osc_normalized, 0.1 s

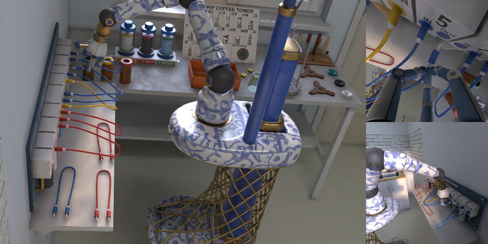R 559 -222 190, 28 -1 -96, -6 -100 0, 0, tips 0 -8 143, 6 5 142, -5 4 142. Base. Camera 508 1518 1253, -17 -79 -59, -98 11 14

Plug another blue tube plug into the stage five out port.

[0.019, -0.003, -0.015, 0.000, 0.000, 0.000, 1.00, 0.000, 0.000, 0.000, 0.000, 0.000, 0.000, 0.000, 0.000, 0.000, 0.000, 0.000, 0.000]
